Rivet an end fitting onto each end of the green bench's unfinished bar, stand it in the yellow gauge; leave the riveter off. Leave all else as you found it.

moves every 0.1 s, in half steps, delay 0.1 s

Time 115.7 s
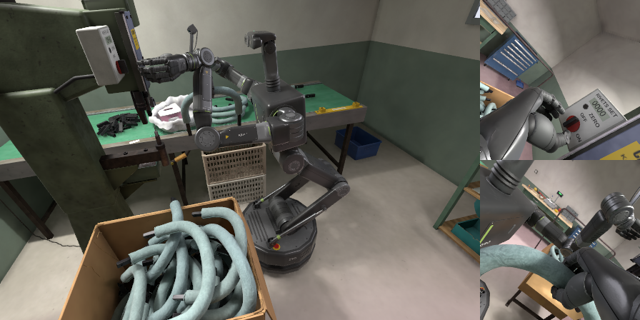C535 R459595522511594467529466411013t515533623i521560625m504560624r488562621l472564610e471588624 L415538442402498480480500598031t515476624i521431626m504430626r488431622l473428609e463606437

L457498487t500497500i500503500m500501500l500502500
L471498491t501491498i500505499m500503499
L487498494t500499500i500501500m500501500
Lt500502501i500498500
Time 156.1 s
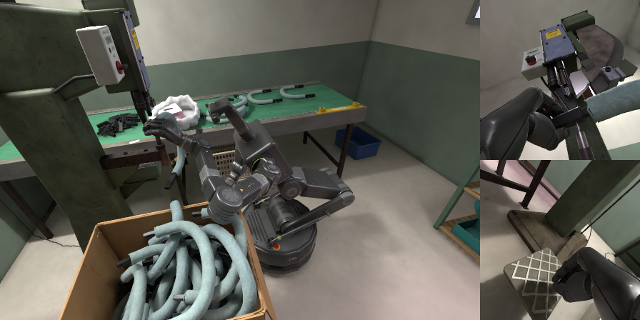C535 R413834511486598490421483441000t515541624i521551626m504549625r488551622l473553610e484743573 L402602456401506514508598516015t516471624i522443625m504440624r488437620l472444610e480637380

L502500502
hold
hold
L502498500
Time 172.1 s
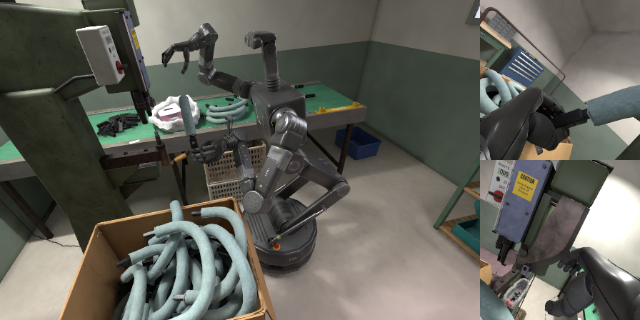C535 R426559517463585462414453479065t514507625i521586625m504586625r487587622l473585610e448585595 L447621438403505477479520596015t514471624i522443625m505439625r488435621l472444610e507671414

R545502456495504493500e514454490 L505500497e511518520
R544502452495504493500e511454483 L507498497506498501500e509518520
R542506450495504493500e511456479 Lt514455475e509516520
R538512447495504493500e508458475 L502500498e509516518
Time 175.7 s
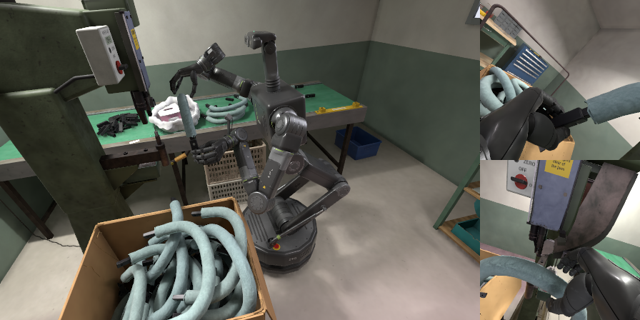C535 R433582492474586456406466490056t515512625i521582625m504583625r487584622l473582611e446580584 L448621437403505476477518596015t516471624i522443625m505439625r488436621l472444610e512677421

R498520490t500499500i500501500l499503498
Rl499504498
Rl499504498
Rt500503500i500497500m500497500r500497500l499506498
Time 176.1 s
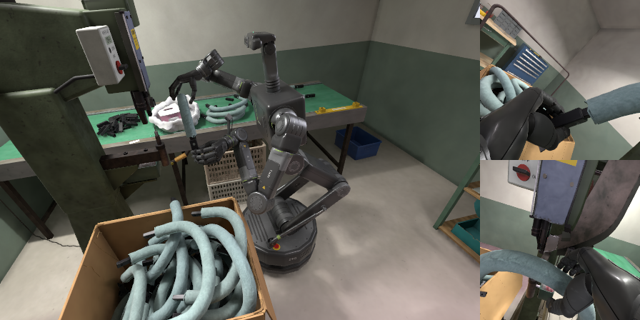C535 R432585490474586456406466490057t515511624i521583625m504583625r487584622l473582611e445580584 L448621437403505476477518596015t516471624i522443625m505439625r488436621l472444610e511677421

Rt500505500i500495500m500495500r500495500l499504498
Rt500505500i500495500m500495500r500495500l499503498
Rt500505500i500495500m500495500r500495500l499503498 L502498500
Rt500504500i500495500m500495500r500495500l499503498
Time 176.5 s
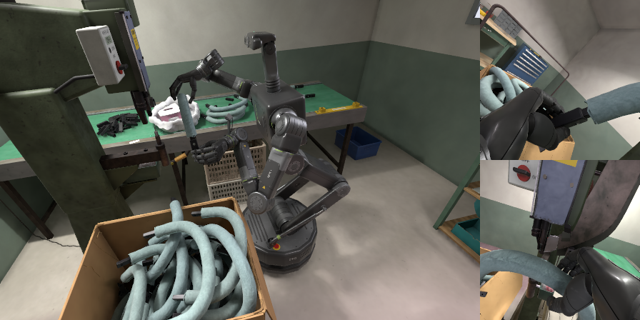C535 R432585490474586456406466490046t515516624i521577625m504577625r488578622l473582611e445580584 L448621437403505476478518596015t516471624i522443625m505439625r488436621l472444610e511677421

R502498500t500504500i500495500m500495500r500495500l499504498
Rt500504500i500495500m500495500r500494500l499508498
Rt500504500i500495500m500495500r500494500
Rt500504500i500495500m500495500r500494500
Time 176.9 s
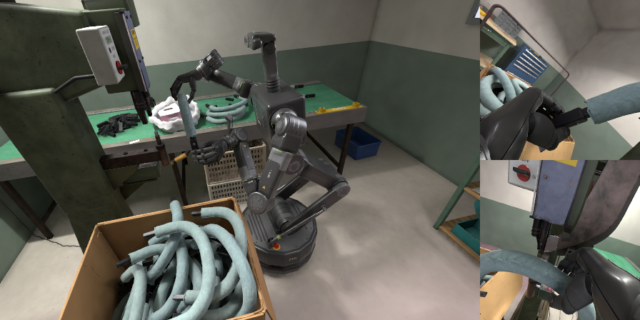C535 R432585490474586456406466490035t515521624i521571625m504571626r488571622l472588610e445580584 L448621437403505476478518596015t516471624i522443625m505439625r488436621l472444610e511677421

Rt500504500i500495500m500494500r500494500
Rt500499500i500498500m500499500r500499499
Rt500505499m500499499r500498499
Rt500511498i500497499
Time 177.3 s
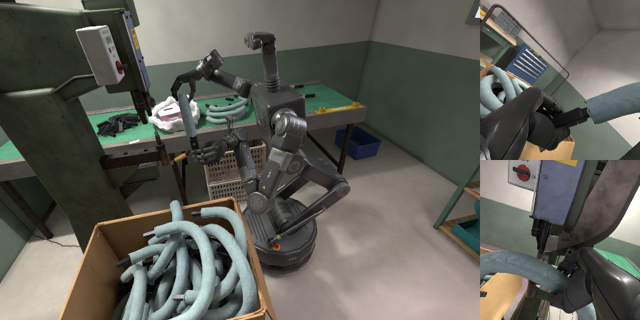C535 R432585490474586456406466490034t515520625i521568626m504568626r487568622l472590609e445581584 L448621437403505476478518596015t516471624i522443625m505439625r488436621l472444610e511677421

Rt501515497i500495499m500497499r500499500
hold
Ri500493498m501495499r500498500
hold
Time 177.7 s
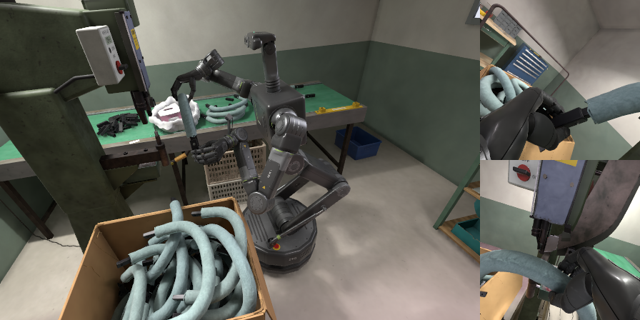C535 R432585490474586456406466490031t516523624i521568626m504568625r487569622l472590609e445581584 L448621437403505476478518596015t516471624i522443625m505439625r488436621l472444610e511677421

Rr500497499
hold
hold
L502498500500500500500t511466485i498516493m500511495r500506498
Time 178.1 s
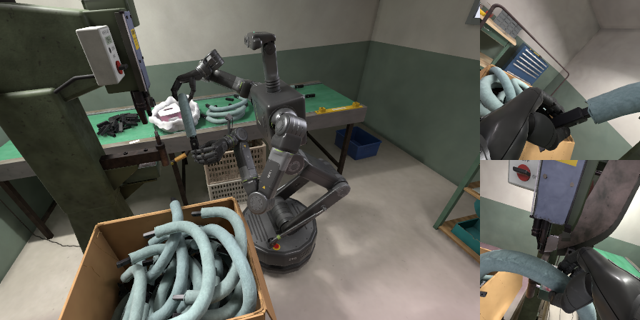C535 R432586490474586456406466490029t516523624i521567625m504567625r487568621l472590609e445581584 L448621437403505476478517596015t516471624i522443625m505439625r488436621l472444610e511677421

Lt503489498i499505499m500503499r500502500
Lt500501500i500499500m500499500r500499500l500499500
Lt500501500m500499500r500498500l500498500
Lt501501500i500498500m500498500r500498500l500497500
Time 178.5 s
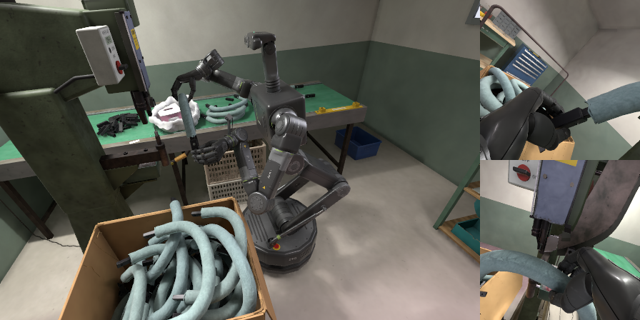C535 R432586490474586456406466490028t516524624i521567625m504567625r487568621l472590609e445581584 L448621437403505476478518596019t515474625i522441626m505438625r488434621l472443610e511677421

Lt501501500i500498500m500498500r500497500l500497500
Lt501504499i500491499m500494500r500494500l500493500
Lt500509499i500487499m499489500r500488500l500485500
Lt500510500i500484500m499485500r500486500l498482500
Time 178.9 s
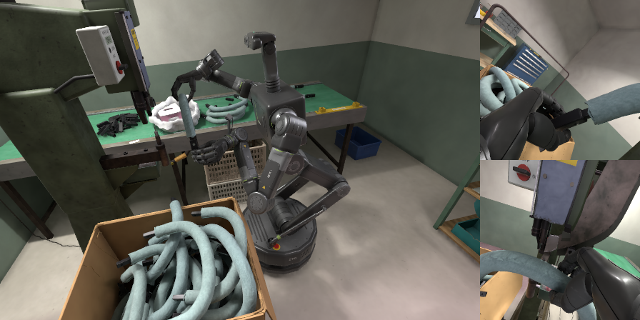C535 R432586490474586456406466490027t516525624i521566625m505566625r487567621l472590609e445581584 L448621437403505476478518596027t516476624i522436625m505433625r488430621l472437610e511677421

Li499489500m499490500r500490500l500486500
Lt500503500m500496500r500497500l501492499
Lr500502500
Lt500499500m500501500r500504500
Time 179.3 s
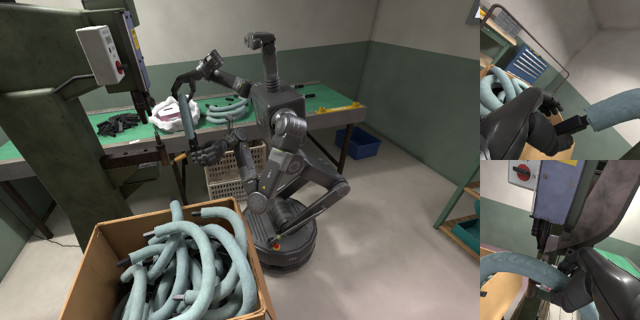C535 R432586490474586456406466490026t515525624i521566625m505566625r487567621l472590609e445581584 L448621437403505476478517596048t515485624i521422625m504422625r488418621l472420609e511677421

hold
hold
hold
L518520503e543520511
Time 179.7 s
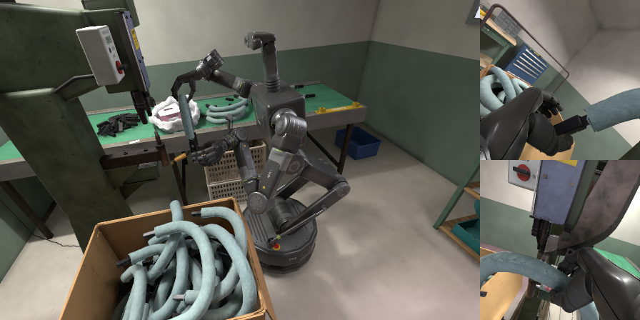C535 R432586490474586456406466490025t515526624i521566625m505566625r487567621l472590609e445581584 L448621437403505476478517596048t515484624i521422625m504422625r488422621l473419609e511677421

L534542505e583538523
L540552506e599542527
R504496503500498500500 L535548507e589532524
R501496506502492502500t501510498i499494499m499497499 L525544508e578522522
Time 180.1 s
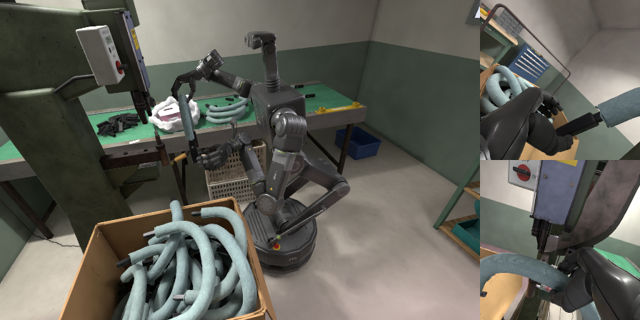C535 R432585490474586456406466490025t515526624i521566625m505565625r487567621l472590609e445581585 L454631438403506476478517596047t515484624i521422625m504422625r488422621l473419609e529685426

R498496512501488504500 L515538506t500503500i500498500m500497500r500497500l500498500e566516518
R499498520501484504500t502510498 L507530505502510500500e556504494
R500498526501482504500i500493498 L501526506504522501500e548492465
R499496532501482504500t502506499i500495499m500499500 L497522508504526501500t500501500
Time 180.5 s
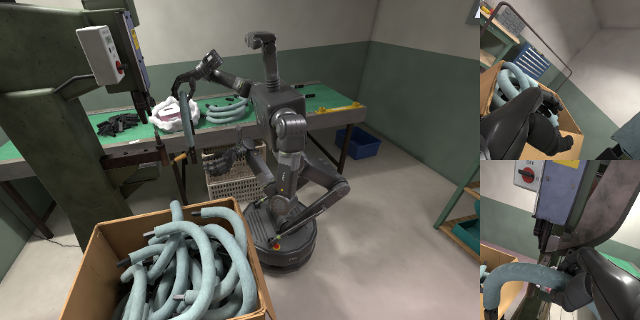C535 R432586493476586454409464479023t515527624i520566625m503564624r487566621l472590609e447584591 L456638440402505484485516597052t515487624i521420625m504420625r488419621l473418609e541685425

R497496532501484504500i500494499 L499516506502518500500
R499496522502490502500
Rt502507499
L500498500
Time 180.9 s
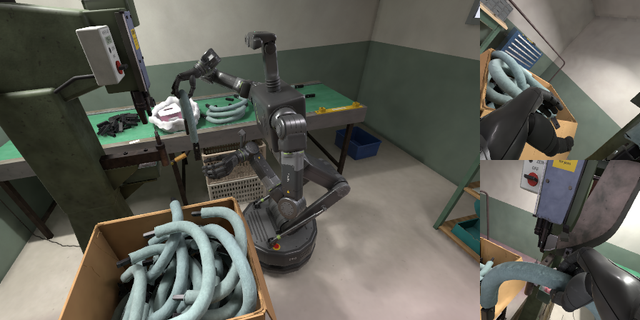C535 R431586498478586453412463472023t515526624i521566625m503564625r487566621l472590609e449588597 L456640441400505492492515599052t515487624i521420625m504420625r488419621l473418609e544684420

hold
hold
hold
hold
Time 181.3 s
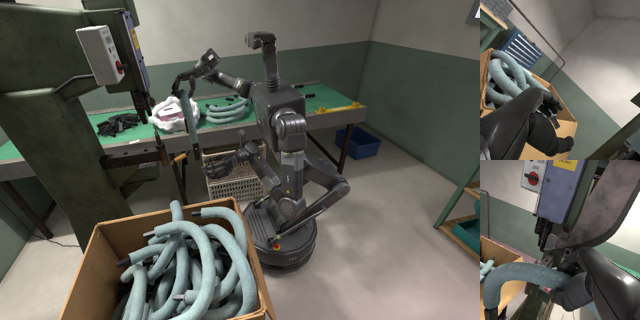C535 R431586498479586454411463472024t515526624i521566625m503564625r487566621l472590609e449588597 L456640441401505491492515599052t515487624i521420625m504420625r488419621l473418609e544684421

hold
L500500498
hold
hold
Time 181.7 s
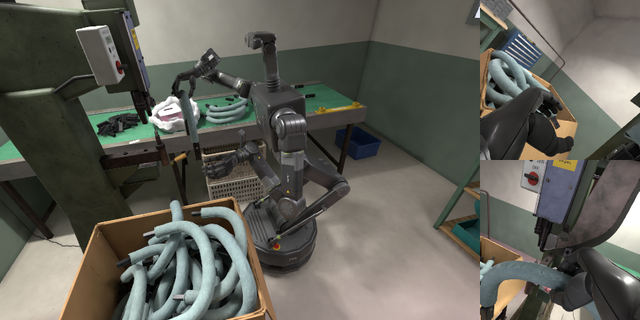C535 R431586498478586453411463472024t515526624i521566625m503564625r487566621l472590609e449588597 L455640441401505491492515599052t515487624i521420625m504420625r488419621l473418609e544684420

L502498500
hold
hold
R506498511504492501500 L495504505500506500500
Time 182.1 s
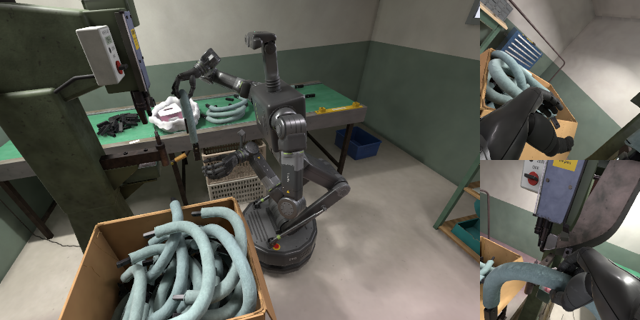C535 R431586498478586454411463472024t515526624i521566625m503564625r487566621l472590609e449588597 L455640441401505491492516598052t515487624i521420625m504420625r488419621l473418609e544684420

R512498526510480502500 L488514514502514498500
R515498537512472502500 L483520522502520498500
R516500539514472502500 L480520525502522500500
R517500537514472502500 L480518525502520500500
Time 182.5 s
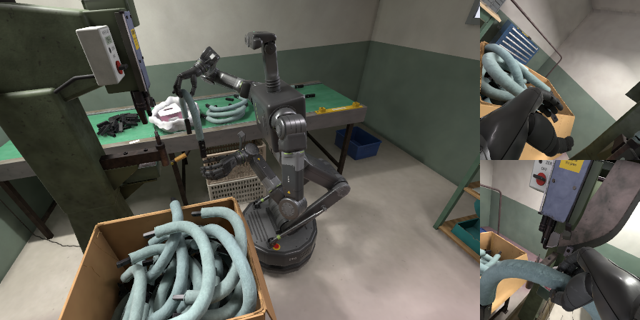C535 R434586503484589457417464458024t515526624i521566625m503564625r487566621l472590609e452591604 L452643445400506502503514599052t515487624i521420625m504420625r488419621l473418609e545683417

R517500533514472502500 L482516526504520499500e495490479
R517500531514472502500 L482514528504522499500
R520500529514470502500 L482512528502522498500
R520500527514472502500 L483510530502520500500
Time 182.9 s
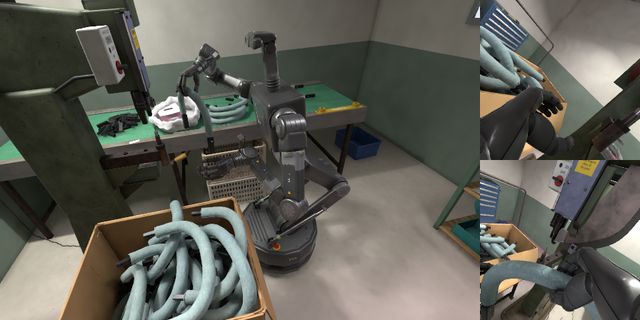C535 R437587511490592463428468439024t515526624i521566625m503564625r487566621l472590609e455594610 L448647451402506517517512598052t515487624i521420625m504420625r488419621l473418609e544681413

R520500527514472502500 L485508530502520500500
R520500525514472500500 L487506532502522498500
R521500521514472500500 L487504532504522499500
R523500520514472502500 L487502532504524499500e485488479
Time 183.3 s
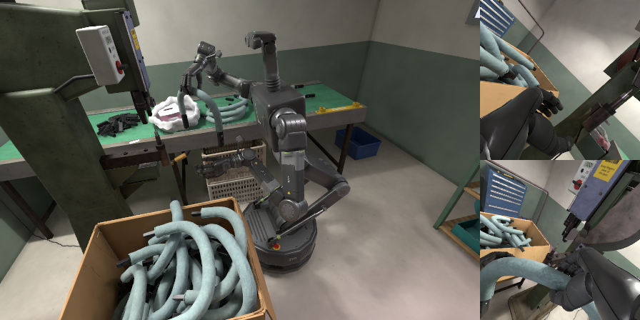C535 R442588517497596472444475421024t516526624i521565625m503564625r487566621l472590609e457595612 L445649459406506533533510594052t515487624i521420625m504420625r488419621l473418609e543680412

R524500518514472502500 L487500534504530499500
R524500516508470503500 L487498534504534499500
R524502514501466504500 L488498537504534499500
R526502516495464505500 L488496539504534501500
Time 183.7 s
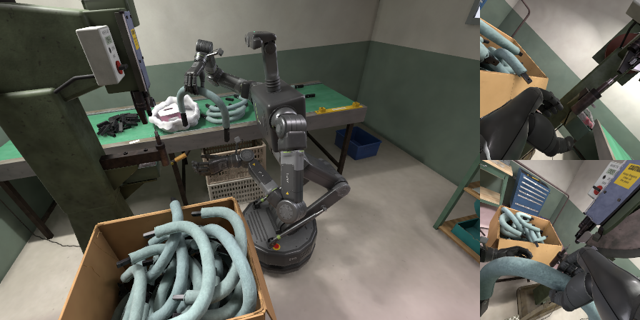C535 R446588520499597477461479411024t516526624i521565625m503564625r487566621l472590609e457597613 L442649466414506551551507586052t515487624i521420625m504420625r488419621l473418609e540676405

R526502516493462503500e511522518 L488496541504534501500e476478470
R526502516493462503500 L486496540504534499500e470476471
R526500514493462503500 L485496544504534499500e467478477
R528500512493464505500t500508498 L487494547504534499500e466480483
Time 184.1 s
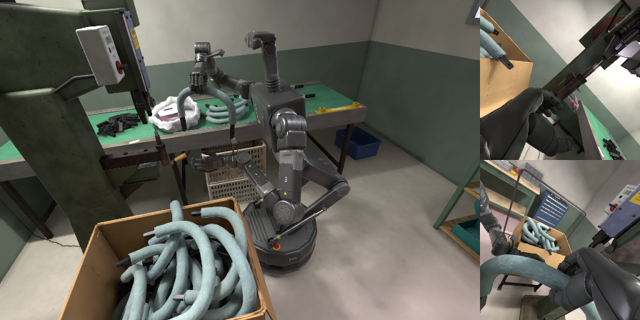C535 R452589524503596473487474404023t516526624i521565625m503564625r487566621l472590609e460602616 L440649476429504570570504571052t515487624i521420625m504420625r488419621l473418609e534672400

R528502512493464503500t500509498i500494498 L487494547504532499500e467486489
R531504511493464503500 L487492547504534499500e470492497
R529502509493464503500t500509498i500493498m500498500 L488490549504534499500
R529502507493462505500 L490486551504534499500
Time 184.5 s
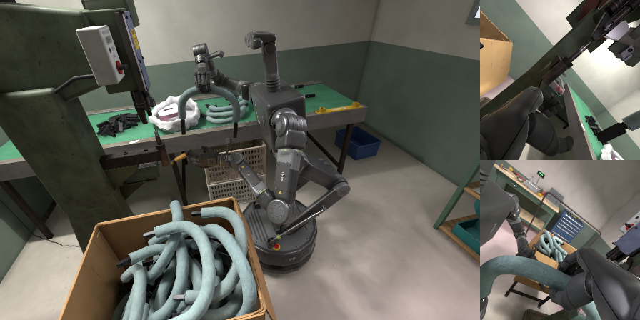C535 R457590526508595469512469406023t515527624i521565625m503564625r487566621l472590609e459606617 L438648487447502585585502553052t515487624i521420625m504420625r488419621l473418609e527670399

R529502507493462505500 L490486553504532499500
R524500504495474503500 L492490537504524501500
Rt501511497 L498494516
hold
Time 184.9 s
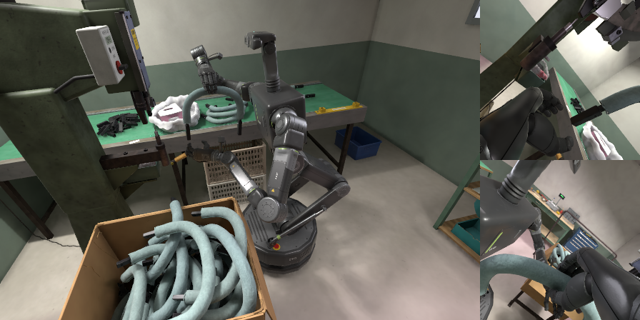C535 R462591527512594468533466412022t515527624i521564625m503564626r487566621l472590609e458609615 L436646496465500594594500535052t515487624i521420625m504420625r488419621l473418609e520667399

Rm501498499
Ri500493498m501497499
hold
Rm500497499
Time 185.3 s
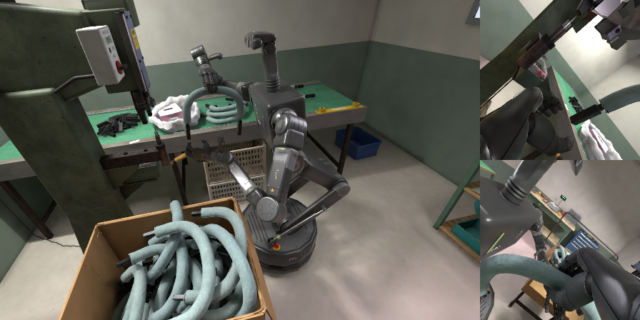C535 R462591527512594468533466412022t515527624i521565625m504564625r487566621l472590609e458609615 L436645496465500594594500535052t515487624i521420625m504420625r488419621l473418609e520667399

R502498500500498500500t501511497 L502498500
Le510514512
R502496498500500500500 Le520528525
R504496499 Le527536533
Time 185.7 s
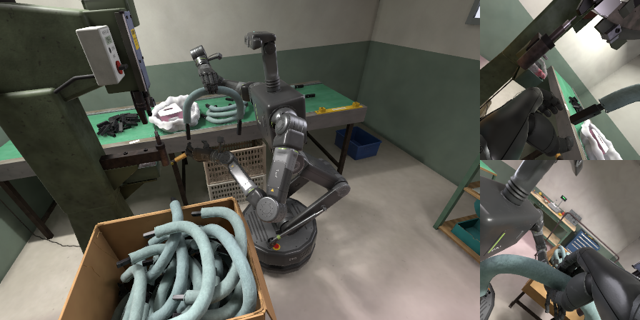C535 R462591527512594468534466412022t516528624i521564625m504564625r487566621l472590609e458609615 L436646496465500594594500535052t515487624i521420625m504420625r488419621l473418609e522669401

Le527536536
Le526534538
L502498498500500500500e520524529
L502498498e510512514
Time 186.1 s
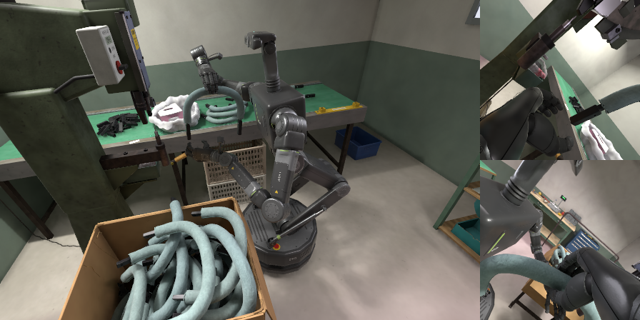C535 R463591527512594468533466412021t516528624i521564625m504564625r487566621l472590609e458609615 L436646496465500594594500535052t515487624i521420625m504420625r488419621l473418609e527676408

Le501504504
hold
hold
hold
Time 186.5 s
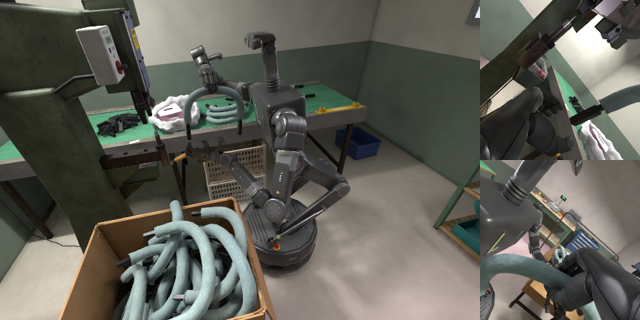C535 R463591527512594468533466412021t516528624i521564625m504564625r487566621l472590609e458609615 L436646496465500594594500535052t515487624i521420625m504420625r488419621l473418609e527676409

hold
hold
hold
hold
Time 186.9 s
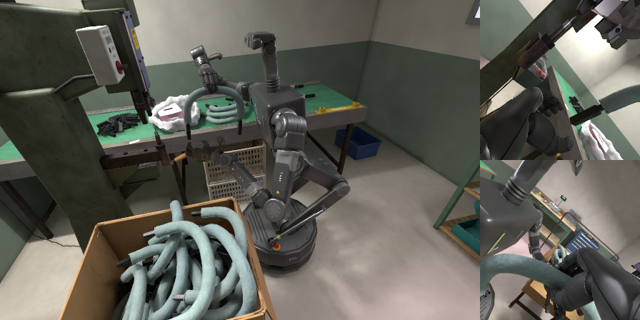C535 R463591527512594468533466412021t516528624i521564625m504564625r487566621l472590609e458609615 L436646496465500594594500535052t515487624i521420625m504420625r488419621l473418609e527676409

hold
hold
hold
hold
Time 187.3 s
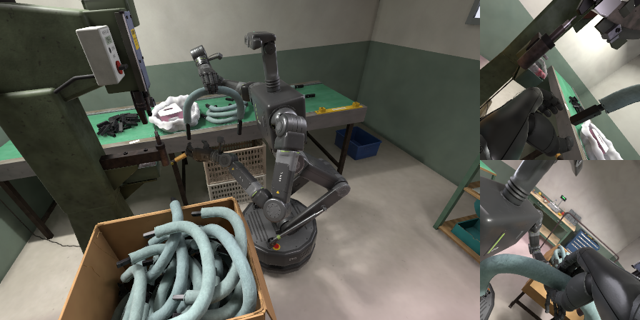C535 R463591527512594468533466412021t516528624i521564625m504564625r487566621l472590609e458609615 L436646496465500594594500535052t515487624i521420625m504420625r488419621l473418609e527676409

hold
hold
hold
hold
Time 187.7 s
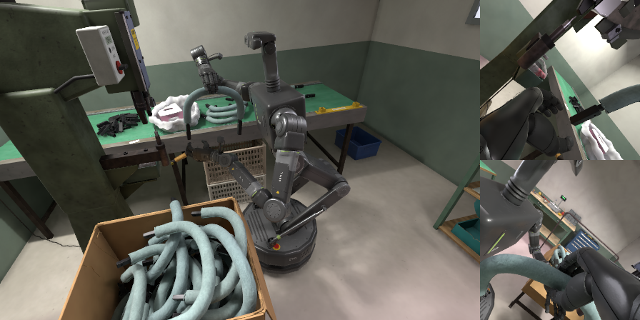C535 R463591527512594468533466412021t516528624i521564625m504564625r487566621l472590609e458609615 L436646496465500594594500535052t515487624i521420625m504420625r488419621l473418609e527676409

hold
hold
hold
hold
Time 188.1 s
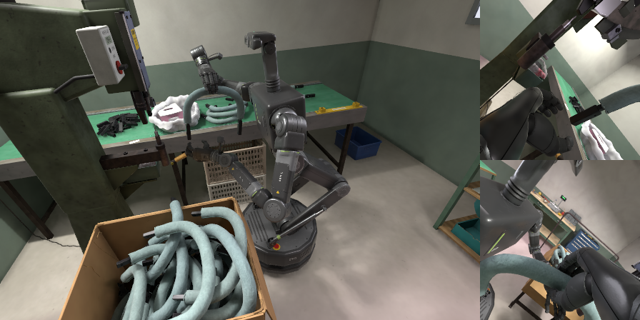C535 R463591527512594468533466412021t516528624i521564625m504564625r487566621l472590609e458609615 L436646496465500594594500535052t515487624i521420625m504420625r488419621l473418609e527676409

hold
hold
hold
hold
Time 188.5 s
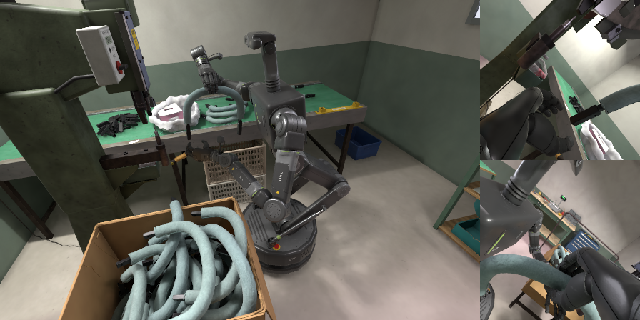C535 R463591527512594468533466412021t516528624i521564625m504564625r487566621l472590609e458609615 L436646496465500594594500535052t515487624i521420625m504420625r488419621l473418609e527676409

hold
hold
L480486523497504506500t500497500i500502500m500503500r500503500l500502500
L460476549494508511500t500492499i500503500m500502500r500504500l500504500
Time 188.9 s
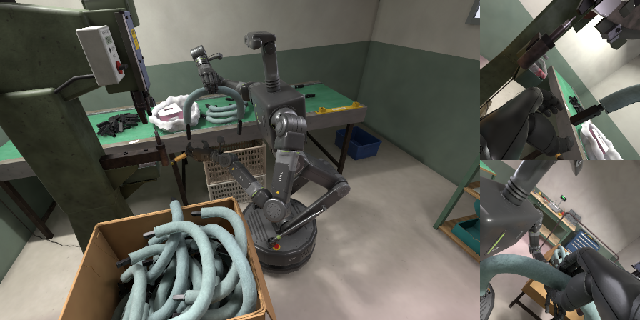C535 R463591527512594468533466412021t516528624i521564625m504564625r487566621l472590609e458609615 L435645498465500594594501535052t515487624i521420625m504420625r488420621l473418609e525676410

L450472559492510513500t500498500i500502500r500502500l500503500
L455478554492508511500t500493499i500504500m500502500r500502500
L469484544495504507500t501480496i500511499m500507499
L480490537t500498500i500501500m500501500
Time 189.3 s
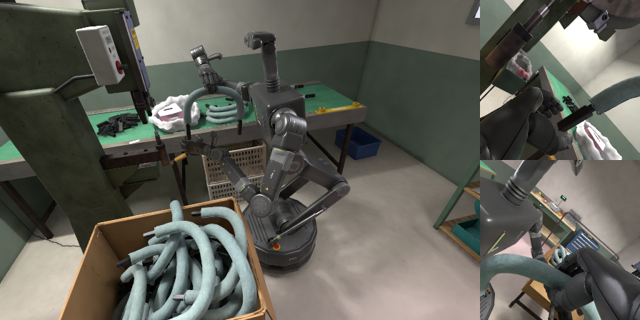C535 R462591527512594468533466412021t516528624i521564625m504564625r487566621l472590609e458609615 L426641509471502596595510529036t515476623i521427625m504424625r488423621l473421609e510675417

L489494533t500507501m500500501
L492496527t499512502m500498501
L496498516
hold
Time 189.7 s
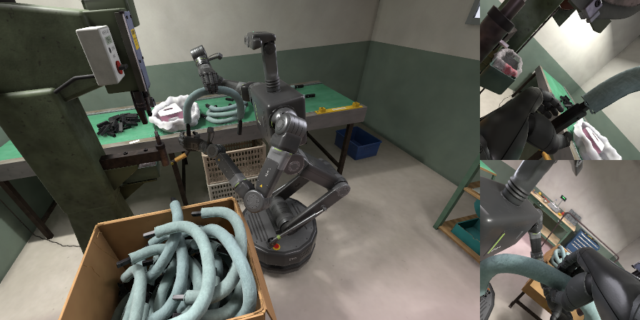C535 R463591527512594468533466412021t516528624i521564625m504564625r487566621l472590609e458609615 L424640515471502596595510529043t515482624i521424625m504424626r488423621l473421609e507676423

hold
Lt500497500i500502500m500503499r500503500l500504500
R502496498 Lt500494500i500504500m500506499r500505500l500506500
Lm500505500l500506500
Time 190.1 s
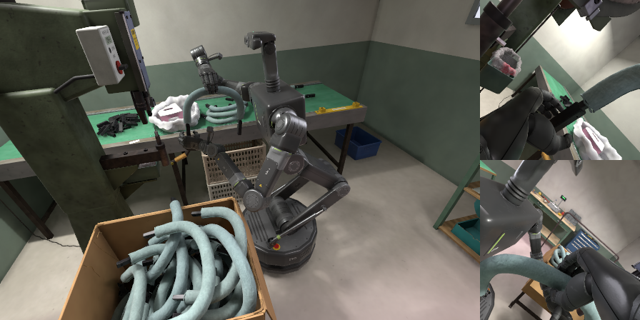C535 R462591527512594468533466412021t516528624i521564625m504564625r487566621l472590609e458609615 L424640515470502596595510529038t515479624i521426625m504427625r488426621l473424609e507676423

Lt500496500i500504500m500504500r500505500l500506500
Lt500496500i500504500m500504500r500505500l500505500
Li500504500m500505500l500505500
Rt501510498m500496498 Lt500496500i500504500m500504500r500505500l500505500
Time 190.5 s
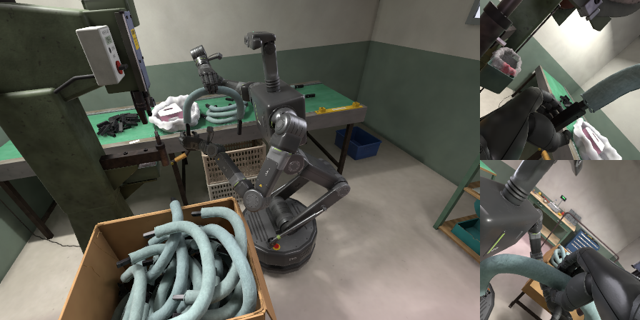C535 R462591527512594468533466412021t516528624i521564625m504564625r487566621l472590609e458609615 L424640515470502596595510529028t515474624i521431625m504432625r488432621l472431609e507676423

Lt500496500i500504500m500504500r500504500l500505500
Lt500496500i500504500m500505500r500505500l500505500
Lt500496500i500504500r500505500l500505500
Lt500496500i500504500m500505500r500504500l500505500
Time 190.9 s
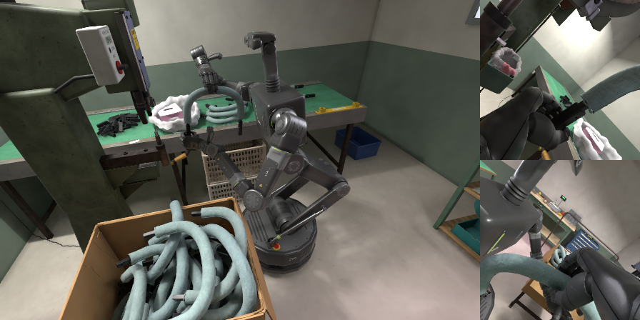C535 R462591527512594468533466412021t516527624i521564625m504563625r487566621l472590609e458609615 L424640515470502596595510529020t515471624i521436625m504437625r488437621l472437609e507676423

Lt500501500i500504500m500499500l500505500
Li500504500r500499500l500505500
Lt501489497i500503499m500503499r500501500l500501500
Lt503470489i500511496m500509497r500503499
